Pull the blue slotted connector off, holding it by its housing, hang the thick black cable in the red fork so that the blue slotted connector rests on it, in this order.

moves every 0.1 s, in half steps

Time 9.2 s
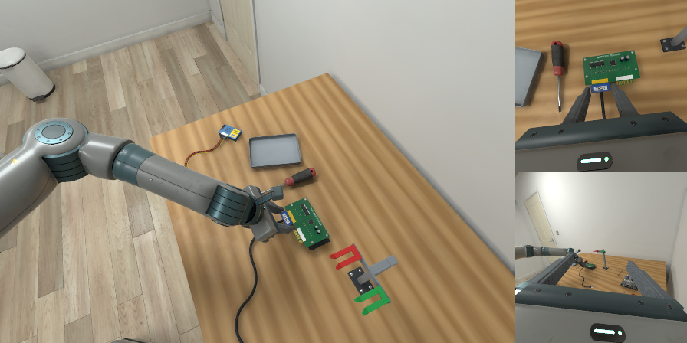C559 R462582138553507584580529447128e400657076 L505678319545587520540500408052e396595327

hold
hold
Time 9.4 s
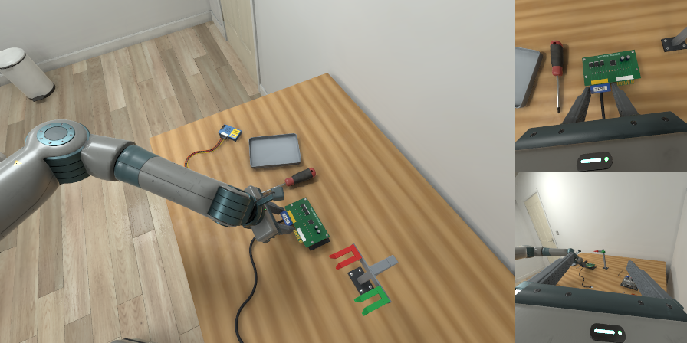C559 R462582138553507584580529447128e400657076 L506679319545587520540500408052e396596326

hold
hold
L499496499500500500460
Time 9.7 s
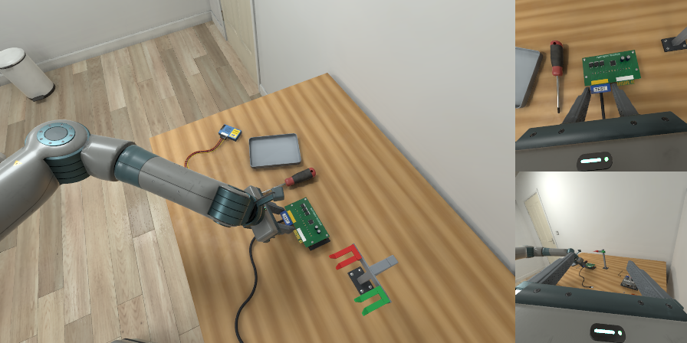C559 R462582138553507584580529447128e400657076 L506679319545587520540500408052e396596326

L499496499500500500460
L497496497500500500460
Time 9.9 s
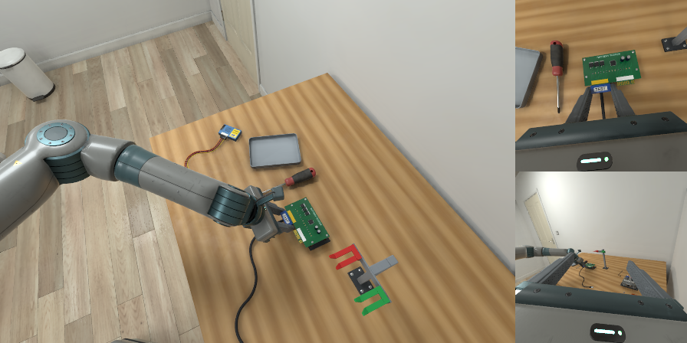C559 R462582138553507584580529447128e400657076 L506679319545587520540500408045e396596326

L497496497500500500490
L497496497500500500490
L493496496500500500490
L488496495
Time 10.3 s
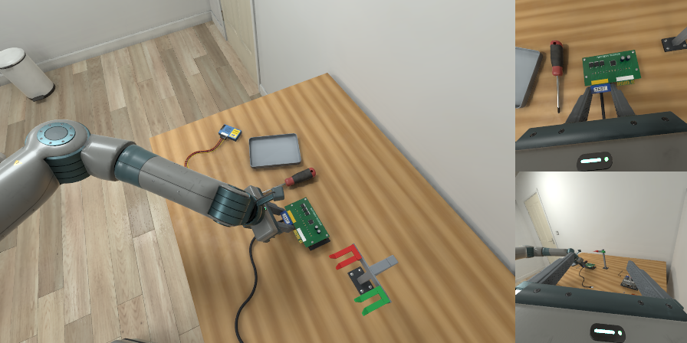C559 R462582138553507584580529447128e400657076 L506679319545587520540500408045e396596326

L483496492
L475496489
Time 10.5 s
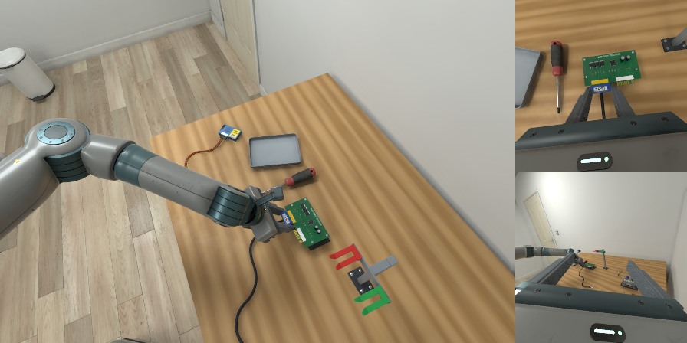C559 R463582138553507584580529447128e400657076 L505679319545587520540500408045e396595327

L470496486
L467496483
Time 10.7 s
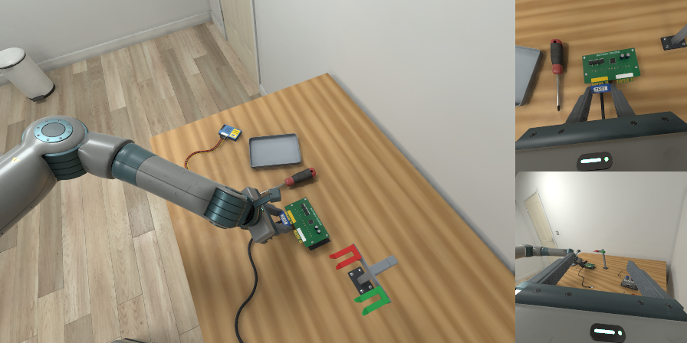C559 R463582138553507584580529447128e400657076 L504679319545587520540500408045e395594327

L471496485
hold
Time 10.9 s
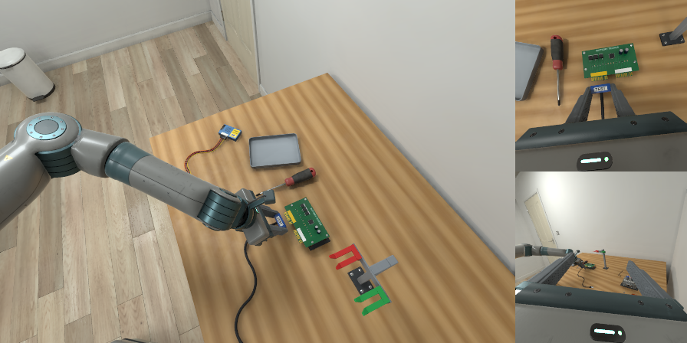C559 R462582138553507584580529447128e400657076 L501678317545587520540500408045e394592328

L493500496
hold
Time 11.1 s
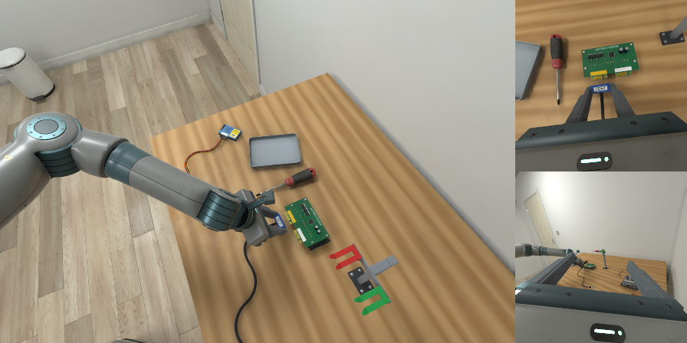C559 R462582138553507584580529447128e400657076 L501679317545587520540500408045e393592328

hold
hold
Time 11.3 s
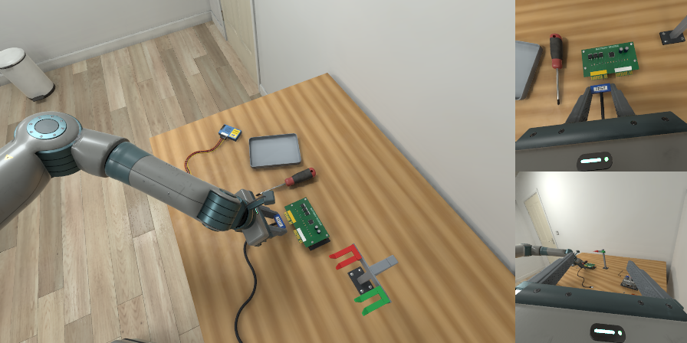C559 R462582138553507584580529447128e400657076 L501679317545587520540500408045e393592328

hold
hold
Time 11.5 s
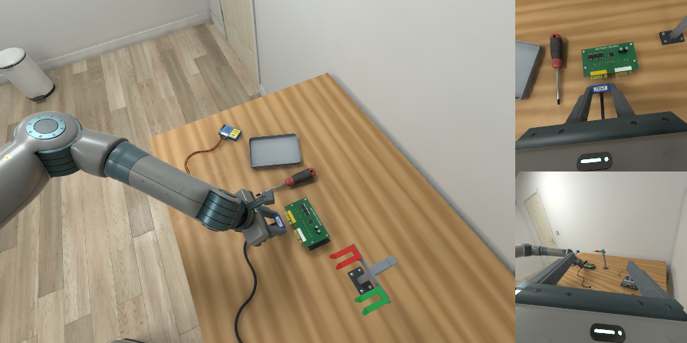C559 R462582138553507584580529447128e400657076 L500678317545587520540500408045e393592328

L500492497503500494500
L501484496504500490500
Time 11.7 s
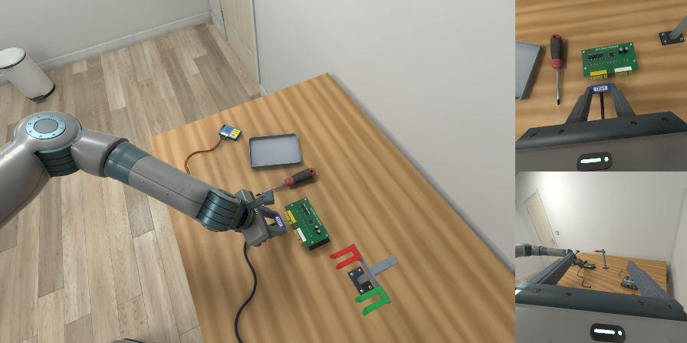C559 R462582138553507584580529447128e400657076 L501678317546587520540500408045e393592328

L504470490510500480500
L505456483513500471500
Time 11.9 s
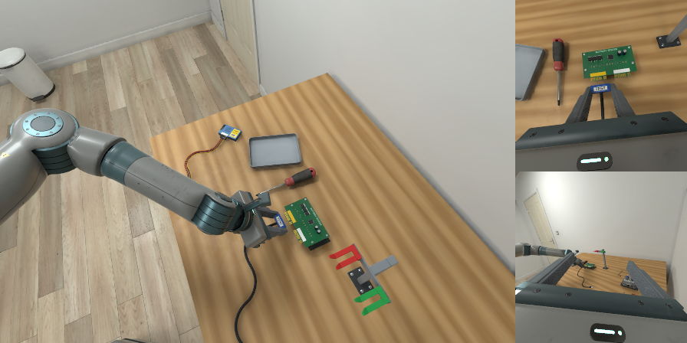C559 R462582138553507584580529447128e400657076 L501676316550584523540500408045e392591328

L508444473517500464500
L512436465518502457500
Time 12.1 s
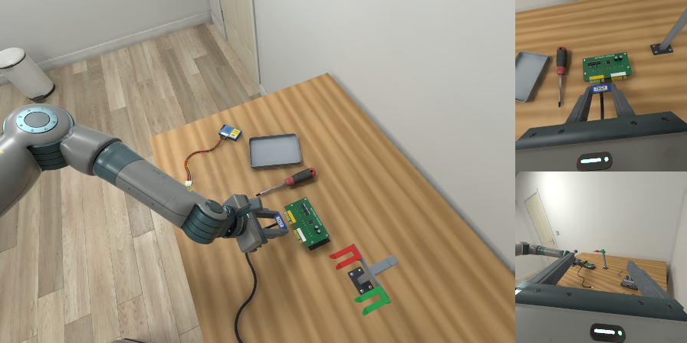C559 R462582138553507584580529447128e400657076 L502672314558577526540501409045e391588329

L515430460519502455500
L516428455519502452500
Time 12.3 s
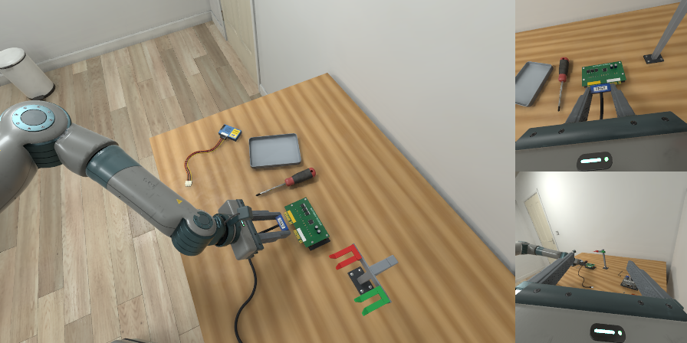C559 R462582138553507584580529447128e400657076 L503667311567568530540501408045e390587330

L517428451519500452500
L517426448520500451500
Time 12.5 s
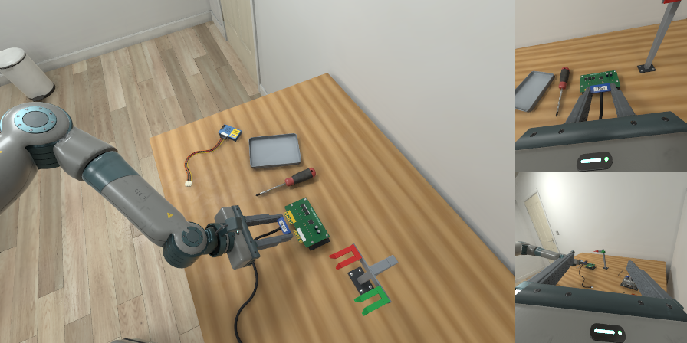C559 R462582138553507584580529447128e400657076 L505661308575557533540500408045e390588330

L520424445520500451500
L520424445520500451500
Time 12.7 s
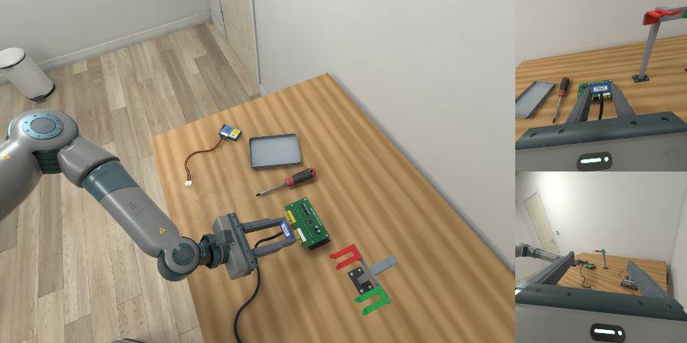C559 R462582138553507584580529447128e400657076 L506657304580548535540500408045e390591329

L520426442520500451500
L520426442522500452500
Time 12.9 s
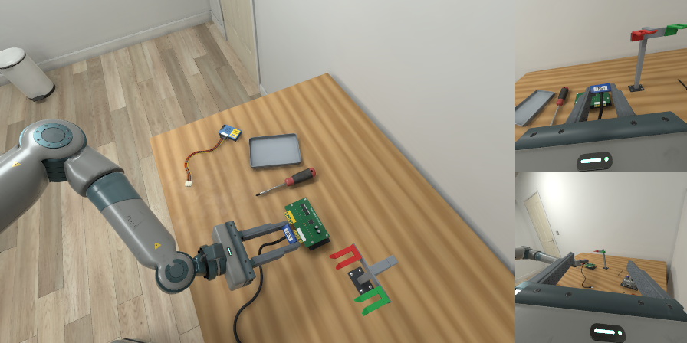C559 R462582138553507584580529447128e400657076 L508650299587532538540500408045e390597328

L520428442522500452500
L521428444522500452500
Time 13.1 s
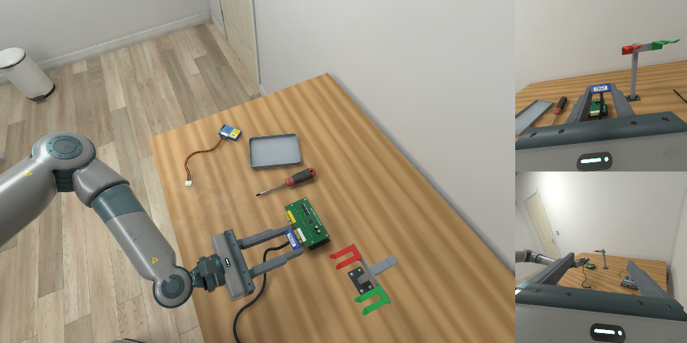C559 R462582138553507584580529447128e400657076 L510645294590519539540500408045e391604326

L521432444522500452500
L523434445522500452500
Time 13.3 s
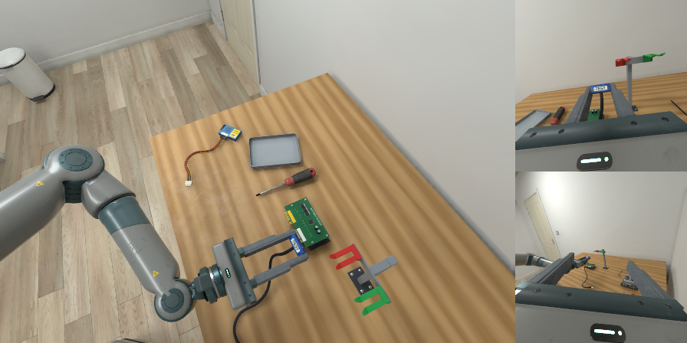C559 R462582138553507584580529447128e400657076 L512639290592505540540500408045e392611323

L521436446522500452500
L521438449520500451500
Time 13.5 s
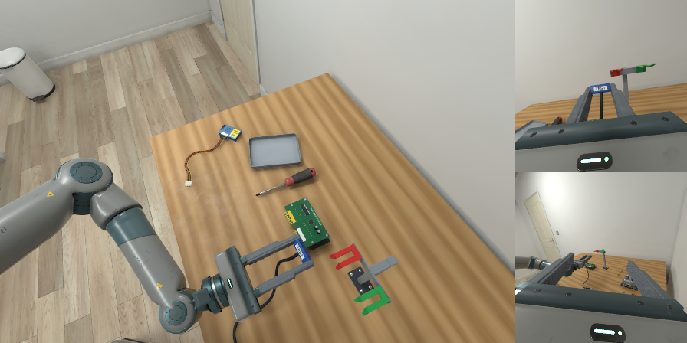C559 R462582138553507584580529447128e400657076 L514634286591490540540500408045e394619319

L520440451520500451500
L520444454522500452500
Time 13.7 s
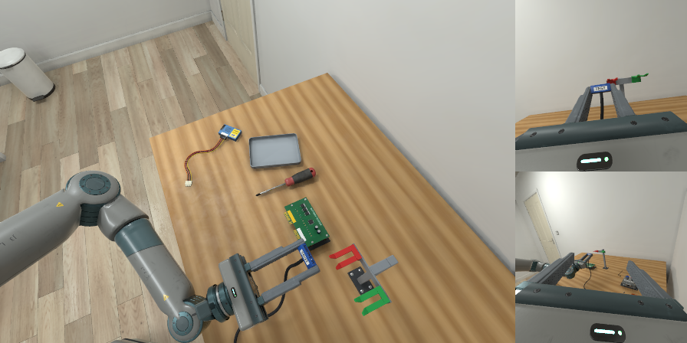C559 R462582138553507584580529447128e400657076 L516630283589476539540500408045e396625315

L521448459519500455500
L518456465518500459500
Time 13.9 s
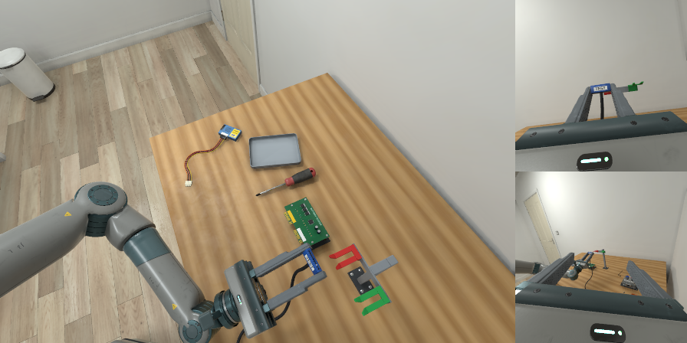C559 R462582138553507584580529447128e400657076 L518626280585464537540500408045e398630311

L514462472514502470500
L510472480510502480500
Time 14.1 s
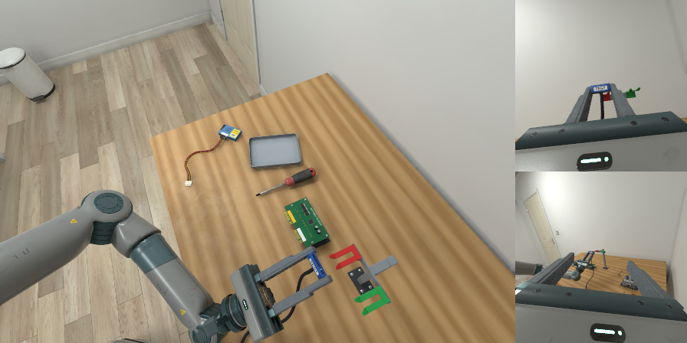C559 R462582138553507584580529447128e400657076 L519624278582455536540500408045e400634307

L506480487
L502488491503500494500
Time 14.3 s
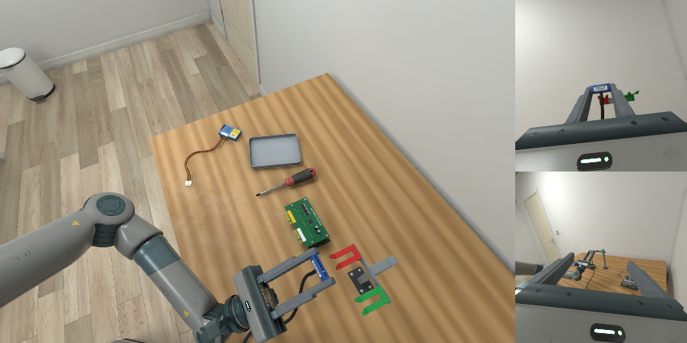C559 R462582138553507584580529447128e400657076 L520622277581453535539500408045e401635306

hold
hold
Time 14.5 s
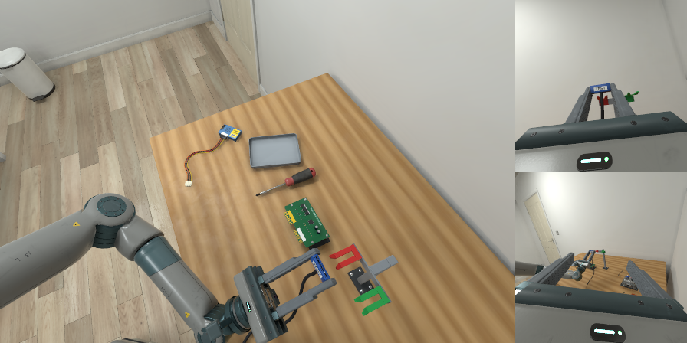C559 R462582138553507584580529447128e400657076 L520622276580452535540500408045e402635306

hold
hold
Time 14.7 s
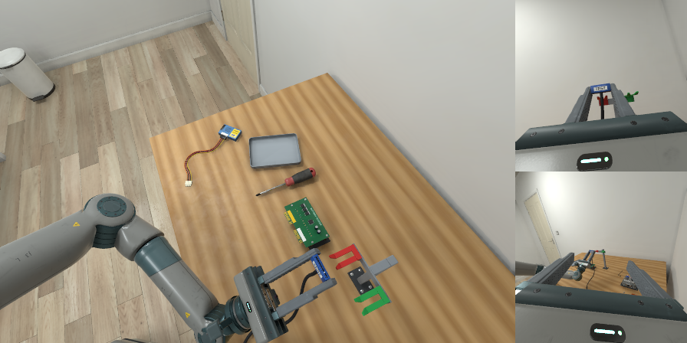C559 R462582138553507584580529447128e400657076 L520622276580452535540500408045e402635306

hold
L503496503
L512496505
